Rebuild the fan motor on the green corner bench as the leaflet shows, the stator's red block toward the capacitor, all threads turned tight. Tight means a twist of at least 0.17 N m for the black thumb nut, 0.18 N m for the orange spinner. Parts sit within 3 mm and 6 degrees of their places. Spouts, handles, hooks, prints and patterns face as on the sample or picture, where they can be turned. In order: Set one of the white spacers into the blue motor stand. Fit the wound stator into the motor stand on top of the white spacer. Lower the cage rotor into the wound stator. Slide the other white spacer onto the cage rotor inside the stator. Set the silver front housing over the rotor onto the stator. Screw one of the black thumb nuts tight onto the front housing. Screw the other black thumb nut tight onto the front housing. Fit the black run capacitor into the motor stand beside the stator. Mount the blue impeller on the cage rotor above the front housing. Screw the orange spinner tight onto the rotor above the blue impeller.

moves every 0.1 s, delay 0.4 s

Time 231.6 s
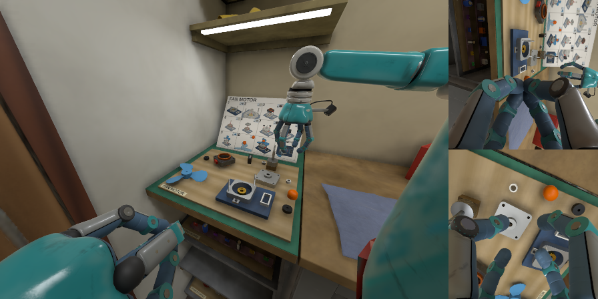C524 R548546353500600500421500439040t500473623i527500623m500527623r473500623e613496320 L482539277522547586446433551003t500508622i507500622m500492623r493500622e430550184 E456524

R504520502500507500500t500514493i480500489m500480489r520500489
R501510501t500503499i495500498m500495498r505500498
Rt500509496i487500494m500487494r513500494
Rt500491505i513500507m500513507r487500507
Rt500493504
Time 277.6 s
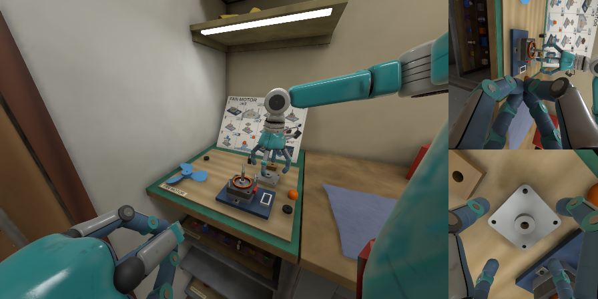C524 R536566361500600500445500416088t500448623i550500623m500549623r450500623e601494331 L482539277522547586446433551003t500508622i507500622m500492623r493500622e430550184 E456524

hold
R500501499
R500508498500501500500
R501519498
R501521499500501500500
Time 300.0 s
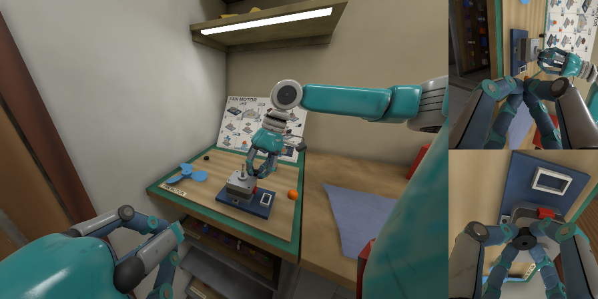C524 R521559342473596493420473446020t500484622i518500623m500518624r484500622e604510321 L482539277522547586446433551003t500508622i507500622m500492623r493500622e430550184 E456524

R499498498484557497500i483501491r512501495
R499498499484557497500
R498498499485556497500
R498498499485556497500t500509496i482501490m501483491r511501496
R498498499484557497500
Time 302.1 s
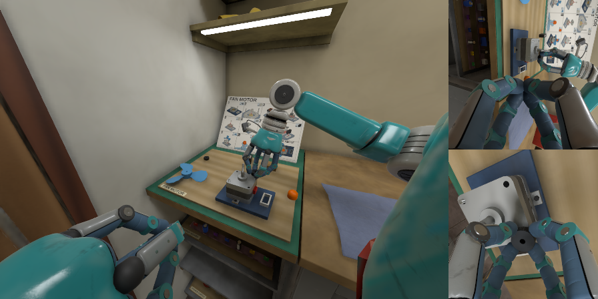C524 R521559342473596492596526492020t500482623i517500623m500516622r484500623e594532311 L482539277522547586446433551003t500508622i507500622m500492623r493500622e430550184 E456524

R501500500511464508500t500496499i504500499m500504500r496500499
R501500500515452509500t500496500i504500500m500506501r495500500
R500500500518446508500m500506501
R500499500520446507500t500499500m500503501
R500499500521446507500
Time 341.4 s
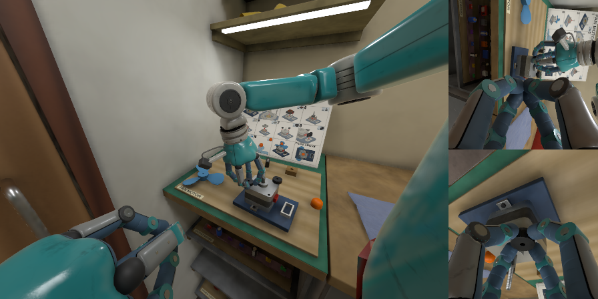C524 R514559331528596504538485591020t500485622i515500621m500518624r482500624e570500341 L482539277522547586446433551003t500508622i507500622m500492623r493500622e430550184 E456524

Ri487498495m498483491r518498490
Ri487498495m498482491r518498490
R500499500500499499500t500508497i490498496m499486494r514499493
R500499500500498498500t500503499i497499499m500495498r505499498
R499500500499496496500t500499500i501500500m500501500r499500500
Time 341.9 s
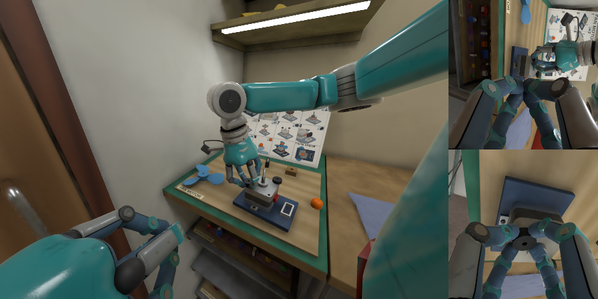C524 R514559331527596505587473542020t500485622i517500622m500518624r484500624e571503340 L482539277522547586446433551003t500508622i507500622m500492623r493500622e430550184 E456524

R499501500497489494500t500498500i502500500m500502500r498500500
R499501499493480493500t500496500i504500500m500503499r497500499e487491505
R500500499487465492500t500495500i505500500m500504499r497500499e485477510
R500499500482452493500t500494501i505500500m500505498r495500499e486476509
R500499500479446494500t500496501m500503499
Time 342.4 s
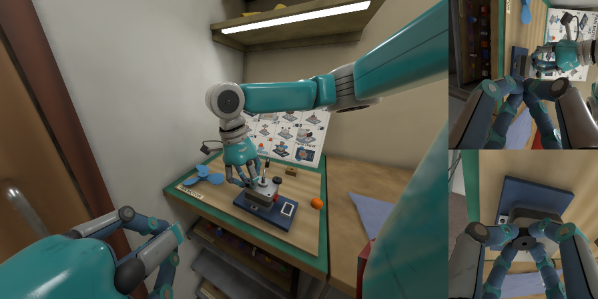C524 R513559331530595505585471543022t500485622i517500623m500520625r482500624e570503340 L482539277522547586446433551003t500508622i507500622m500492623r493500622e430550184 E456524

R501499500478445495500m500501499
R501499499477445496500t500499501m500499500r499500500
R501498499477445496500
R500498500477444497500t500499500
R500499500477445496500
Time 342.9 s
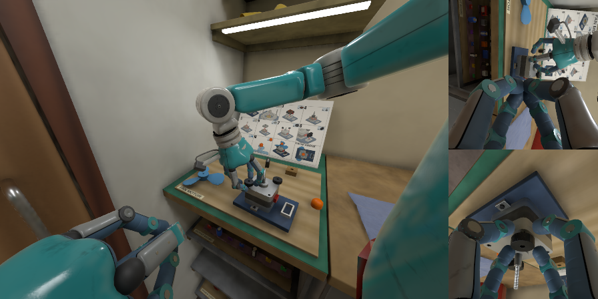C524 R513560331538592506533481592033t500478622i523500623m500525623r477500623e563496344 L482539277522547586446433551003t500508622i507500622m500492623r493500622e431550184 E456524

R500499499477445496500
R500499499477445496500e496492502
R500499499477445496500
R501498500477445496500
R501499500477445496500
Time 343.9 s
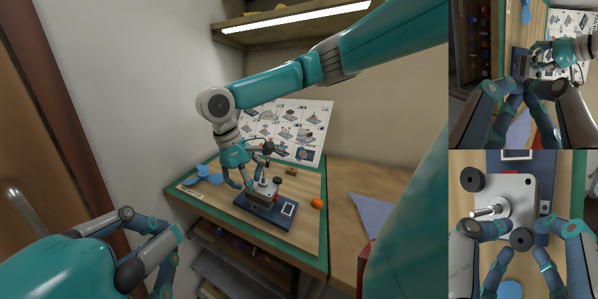C524 R514560331538592506411538476034t500476623i523500623m500524623r476500623e561489345 L482539277522547586446433551003t500508622i507500622m500492623r493500622e430550184 E456524

R501499500477444496500
R500499499477444496500e495493501
R500499499477445496500
R500498499477445497500
R501499500477445498500
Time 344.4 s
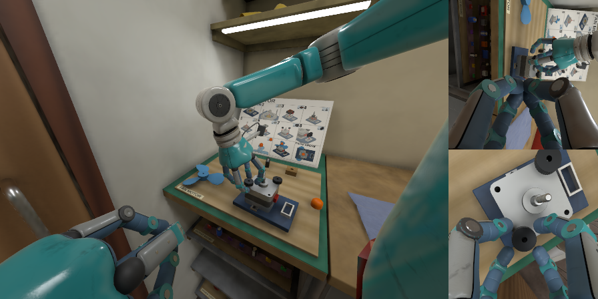C524 R514560331537593506482513403034t500476623i523500623m500524623r476500623e560486346 L482539277522547586446433551003t500508622i507500622m500492623r493500622e430550184 E456524

R501499500478444499500
R501499499479444501500
R501498499480447502500
R501498500487467502500
R500499500495488501500
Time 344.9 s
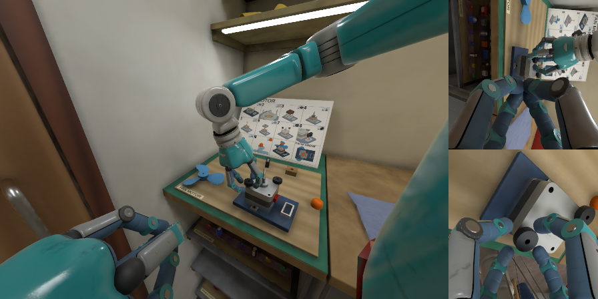C524 R514560331537593505573474437034t500476623i523500623m500524623r476500623e559483346 L482539277522547586446433551003t500508622i507500622m500492623r493500622e430550184 E456524

R500499500
hold
Rt500503500i497500500m500495499r504500500
R501499499501501501500t500504500i496500500m500494499
R501499499501503501500t500504500m500495500r505500500
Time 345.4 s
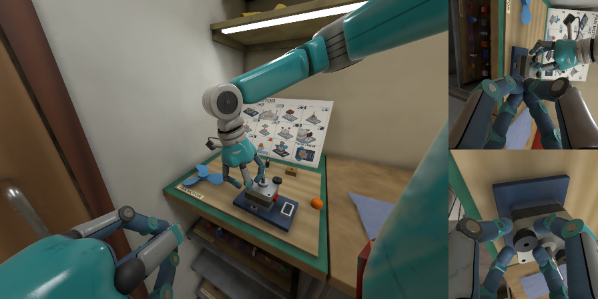C524 R513560331531595505595469508034t500476623i523500623m500524623r476500623e562481346 L482539277522547586446433551003t500508622i507500622m500492623r493500622e430550184 E456524

R501498500502507501500t500504500i496500500m500501500r505500500
R501499500504514502500t500504500i496500500m500501500r505500500
R501499499510531503500t500504500i496500500r505500500
R501499500515547504500t500504500i501500500r503500500
R501499500517555504500t500501500i497500499m500497499r503500499e504500500
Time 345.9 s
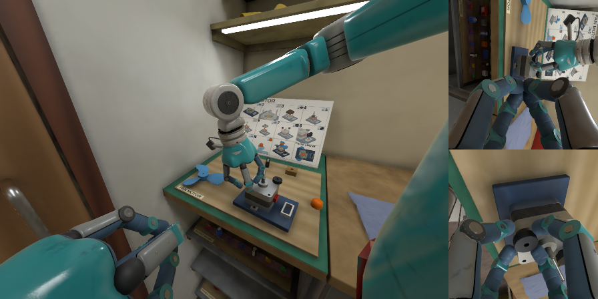C524 R514560331530595505595469507029t500479623i521500623m500521623r479500623e563481346 L482539277522547586446433551003t500508622i507500622m500492623r493500622e430550184 E456524

R501499500517557503500t500505498i490500496m500491497r508500496
R501499499517557503500t500507496i486500494m500487495r512500494
R501499499517557503500i487500494m500490496r510500495
R501498499517557503500m500492497
R501498499517557502500m500493497
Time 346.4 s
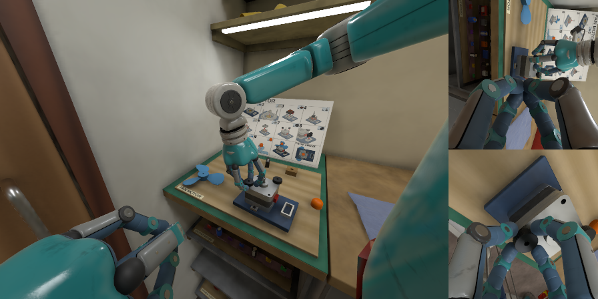C524 R514560331528596505580480443025t500483624i520500623m500521623r483500623e565482346 L482539277522547586446433551003t500508622i507500622m500492623r493500622e430550184 E456524

R501498499517557502500t500507496i486500493
R501498499517557503500t500509495i485500492m501492497r512500495
R501498498518557503500t500510495i483500492m501491497r513500494
R500498498518557502500t500511494i483499491m501491497r514499493e500503500
R500498498517557502500i484499492m501491497r515499492
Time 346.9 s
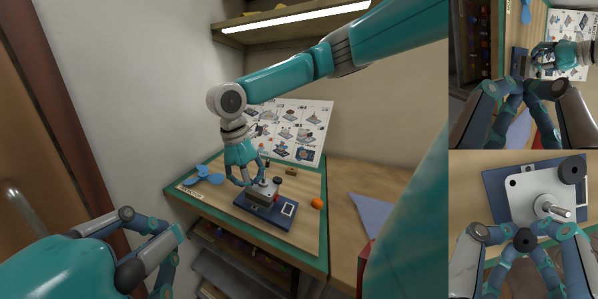C524 R514560331528596504488508401020t500483623i519500623m500517621r484500622e566485345 L482539277522547586446433551003t500508622i507500622m500492623r493500622e430550184 E456524

R500498499517557503500i485499493m501492498r515499493
R500498499518557503500i486499493m501492498r515499492
R499498499518557502500i486499494m501492498r515499492
R499498499517557502500t500510495i489498495m501494499r513498493
R499498499517557502500t500511494i489498495m501494498r515498492
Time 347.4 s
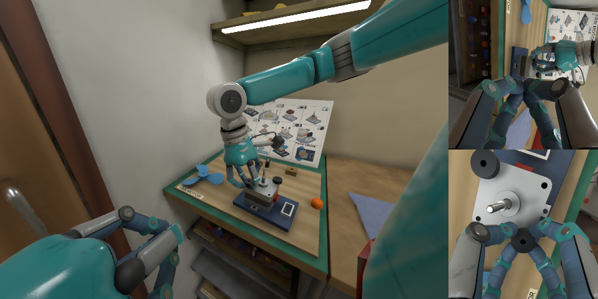C524 R514560331528596504410528466020t500483623i517500622m500516621r484500623e567487345 L482539277522547586446433551003t500508622i507500622m500492623r493500622e430550184 E456524

R499499499518557502500i488498495m501492498r517498491e499503500
R499499500518557502500t500511494i488498496m500491497r517498490
R499498500518557502500i489498496r518498489
R500499500517556502500i489498496r518498489
R500499500517556502500i489498496m500490495r518498489
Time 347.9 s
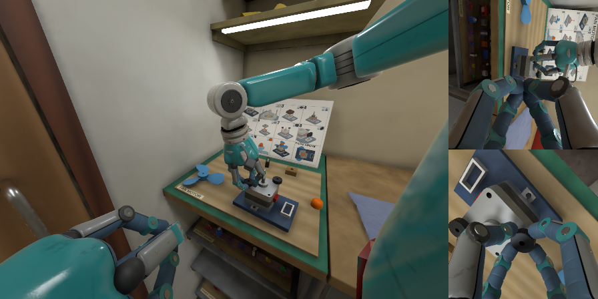C524 R514559331528596504423520560021t500483623i516500621m500517621r483500624e569491344 L482539277522547586446433551003t500508622i507500622m500492623r493500622e430550184 E456524

R500498500518557502500i489498497m500489495r519498489
R500498501518557502500i489498497m500488494r518498489
R500499501516553502500i489498496r518498489
R501499500510534501500i488498495r518498489
R501499500504513500500i488498495m499487493r518498490
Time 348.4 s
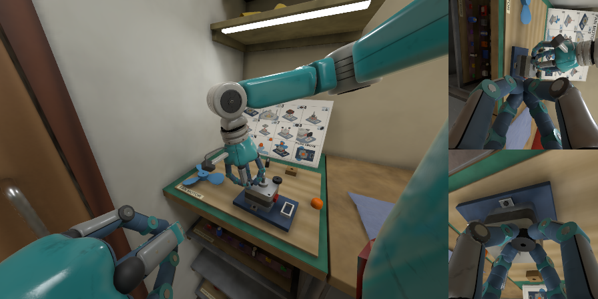C524 R514559331528596504525489596020t500485622i516500620m500518623r483500624e569494343 L482539277522547586446433551003t500508622i507500622m500492623r493500622e430550184 E456524

Rt500508496i488498495r517498490
Rt500507497i489498496m499488494r516498491
Rt500506497i491498496m500490495r513498493
R500498501500499497500t500502499i497499499m500497498r504499498
R500499501500496495500t500499500i501500500m500501500r499500500
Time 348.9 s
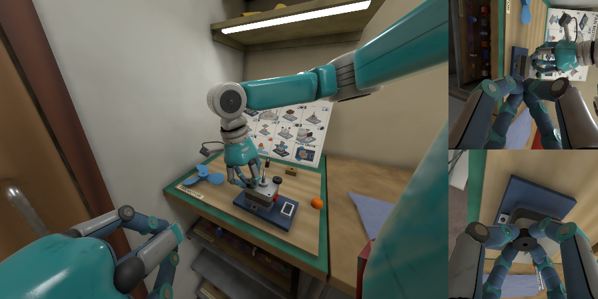C524 R514559330527596504582475552020t500485621i517500622m500519623r484500623e570497342 L482539277522547586446433551003t500508622i507500622m500492623r493500622e430550184 E456524

R500499500497489494500t500498500i502500500m500502500r498500500
R500499500493479494500t500497500i504500500m500503500r498500499
R500500500488465493500t500496500i504500500m500504500r497500499e489494503
R500500499482452492500i502500500m500503500e486486505
R500499499479447494500e489483505
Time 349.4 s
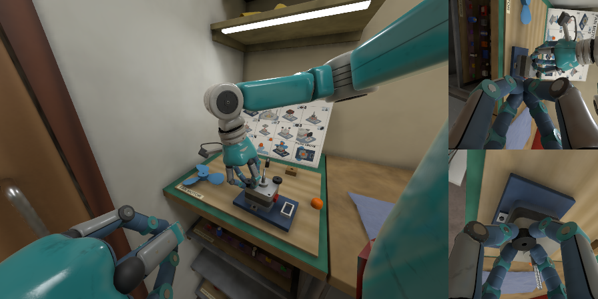C524 R514559331531595505578471555023t500484621i518500622m500520623r482500624e569498342 L482539277522547586446433551003t500508622i507500622m500492623r493500622e430550184 E456524

R500498499478446496500r497500500
R501499499477446496500t500498501i501500501
R501499499477446496500i502500501
R500499500477446497500t500497501
R500499500477445497500t500498501
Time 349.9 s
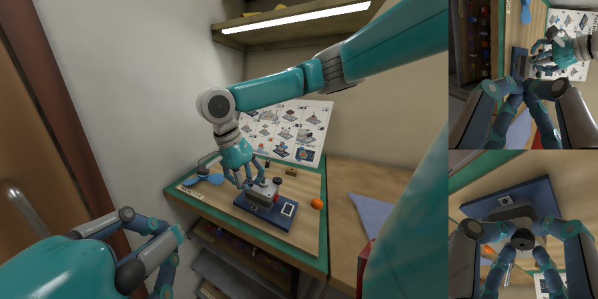C524 R514560331538592506514488598031t500480621i521500622m500524623r479500623e563493344 L482539277522547586446433551003t500508622i507500622m500492623r493500622e430550184 E456524

R500498500478445496500
R500498499478446496500i501500500e496492502
R500499499477446496500
R500499500477446496500
R501499500477446497500
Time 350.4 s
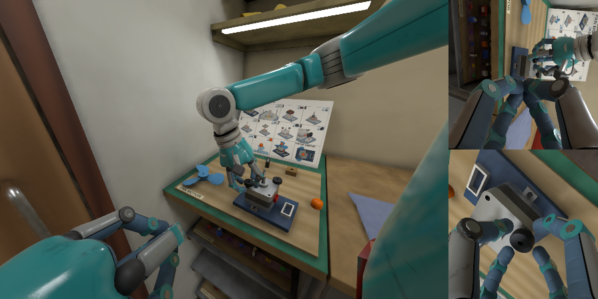C524 R514560331538592506425527560034t500477623i522500623m500524623r476500623e562490345 L482539277522547586446433551003t500508622i507500622m500492623r493500622e430550183 E456524

R501499499477445497500
R501498499478445496500
R500498499478446496500
R500499500477446496500
R500499500477446497500
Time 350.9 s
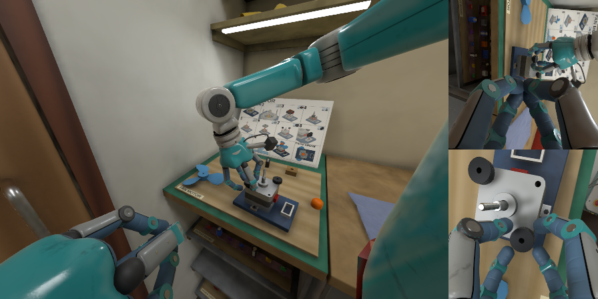C524 R514560331538592505417536458034t500477623i523500623m500524623r476500623e561487346 L482539277522547586446433551003t500508622i507500622m500492623r493500622e430550184 E456524

R500499499477446497500e497493501
R501499499478445496500
R500499500478445496500
R500499499477446497500
R500498499477446498500
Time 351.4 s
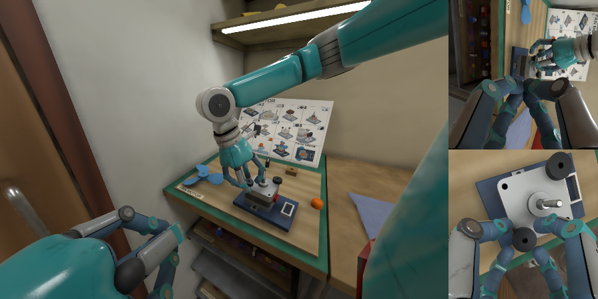C524 R514560331538592505497507400034t500477623i523500623m500524623r476500623e560485346 L482539277522547586446433551003t500508622i507500622m500492623r493500622e430550184 E456524

R501498500478445499500
R501499500479445501500
R502499500480449502500
R502498500488467502500
hold
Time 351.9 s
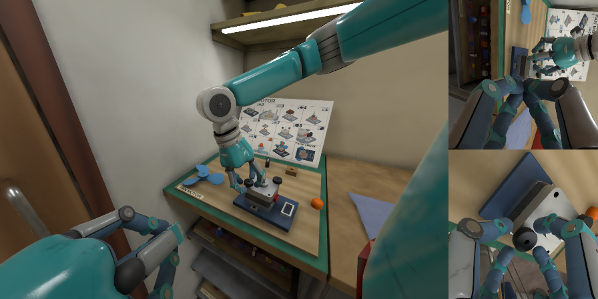C524 R514560331537593505575473440034t500477623i523500623m500524623r476500623e559482346 L482539277522547586446433551003t500508622i507500622m500492623r493500622e430550184 E456524

R500499499499498500500
hold
hold
hold
hold
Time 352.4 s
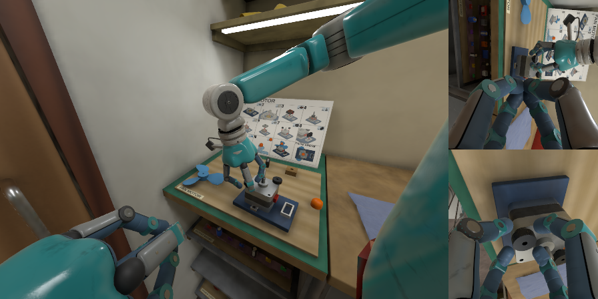C524 R514559331531595505594468511034t500477623i523500623m500524623r476500623e562480346 L482539277522547586446433551003t500508622i507500622m500492623r493500622e430550184 E456524

R500499500500501501500t500505500i496500500m500494500r505500500
R500499500501503502500
R501498500502508502500t500505500i496500500r505500500
R501498500504514502500t500505500i496500500m500499499r505500500
R500499499510531503500t500505500i496500500r505500500
R500499499515547504500t500499500i496500500r505500500e504500500
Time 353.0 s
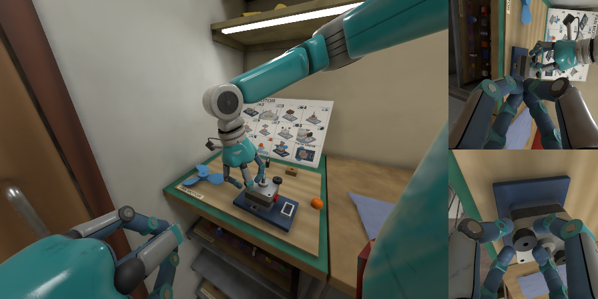C524 R514560331531595505595469510030t500479623i522500623m500522624r478500623e562480346 L482539277522547586446433551003t500508622i507500622m500492623r493500622e430550184 E456524

R501499500516555504500t500501499i499500499m500497499r502500499
R501499500517557503500t500506497i492500496m500491497r507500497
R501500500517558503500t500510495i486500493m500486494r513500493
R500499499517558503500t500508496i488500494m500489495r511500494
R501499499517557502500t500507497m500490496r510500495
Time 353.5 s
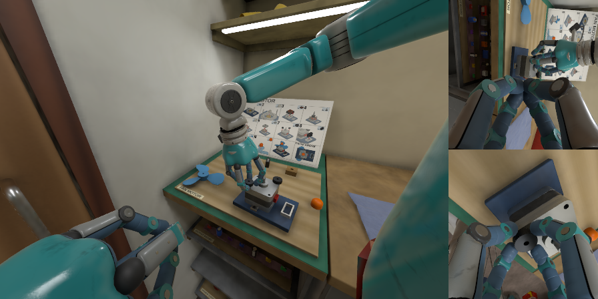C524 R514560331528596504590475464025t500483624i519500624m500521623r483500624e564480346 L482539277522547586446433551003t500508622i507500622m500492623r493500622e430550184 E456524

R501499499517557502500e500502500
R500498499517557503500t500508497i487500494r510500496
R500498499517557503500t500509496
R500499499517557502500t500510495i486500493r511500495
R500499499517558502500t500511494r512500494
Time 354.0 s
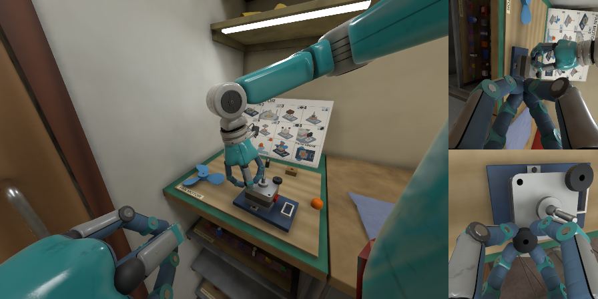C524 R514560331528596504501504400020t500484623i519500623m500517622r484500622e566483346 L482539277522547586446433551003t500508622i507500622m500492623r493500622e430550184 E456524

R500499499518558502500t500512494i485499493m500491497r513499494
R500498499518557502500t500513493i485499493m500491497r515499493
R500498499517557503500i486499493r515499492
R500499499517557503500i486499494r515499492e500504499
R499499499517557502500i487499495r516499492
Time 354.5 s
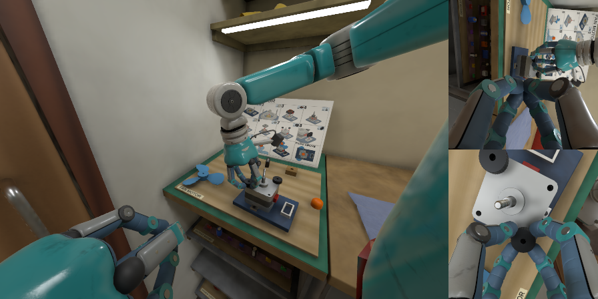C524 R514560331528596504415526455020t500483624i518500622m500516621r484500623e567485345 L482539277522547586446433551003t500508622i507500622m500492623r493500622e430550184 E456524

R499498499517557502500t500512494i490498497m500493499r514498493
R499498499518558502500t500513493i489498496m500492498r516498491
R499499500518558502500i489498496m500490497r518498490
R499499500517557502500i489498496m499489496r518498490
R499499500517557502500i490498496m499488495r518498489e499505499
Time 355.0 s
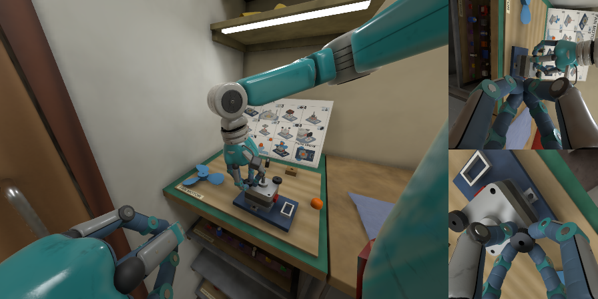C524 R514560331527596504416522550020t500483624i516500621m500516621r483500624e568488345 L482539277522547586446433551003t500508622i507500622m500492623r493500622e430550184 E456524

R499499500517557502500i490498496m499488494r518498489
R500499500517557502500i490498497m499487494r518498489
R500499500517557502500i490498497m499487494r519498489
R500499501516554502500i490498497m498486493r519498489
R500499501511534501500i489498496m498485492r518498489
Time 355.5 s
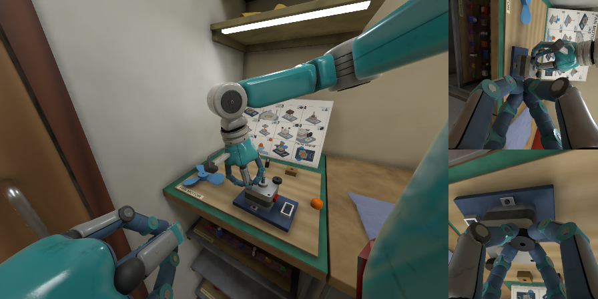C524 R514560331527596504514492599020t500484623i516500621m500518623r483500624e569492344 L482539277522547586446433551003t500508622i507500622m500492623r493500622e430550184 E456524

R500499501505513500500i489498496m498485492r518498489
Ri489498496m498484492r518498490
R500499501500500499500i489498496m498484492r517498490
Rt500508496i492499497m498488494r513499493
R500499501500498497500t500503499i497500499m499496498r505500498
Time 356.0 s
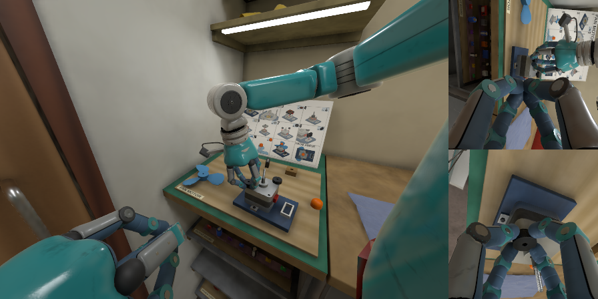C524 R514560331527596504581475552020t500485622i517500622m500519624r484500623e570496343 L482539277522547586446433551003t500508622i507500622m500492623r493500622e430550184 E456524

R500499501499496495500t500499500i501500500m500501500r499500500
R500499501497489494500t500498500i502500500m500502500r498500500e490496503
R500499500494479494500t500497500i504500500m500503500r497500500
R500500500488464493500t500496500i505500500m500504499r497500499
R501500500482452492500t500494501i504500501r495500499
